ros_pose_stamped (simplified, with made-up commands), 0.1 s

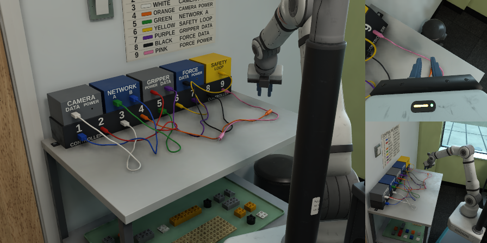R 648 -158 74, 44 -26 -86, -51 -86 0, 22. Camera -541 491 574, 87 -26 -42, -29 -96 -2
pose: {position: {x: 0.6482, y: -0.1576, z: 0.0743}, orientation: {x: 0.930, y: -0.255, z: 0.255, w: 0.072}}
gripper: {position: 0.0224}

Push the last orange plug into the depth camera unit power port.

pose: {position: {x: 0.6375, y: -0.1606, z: 0.0703}, orientation: {x: 0.910, y: -0.333, z: 0.233, w: 0.085}}
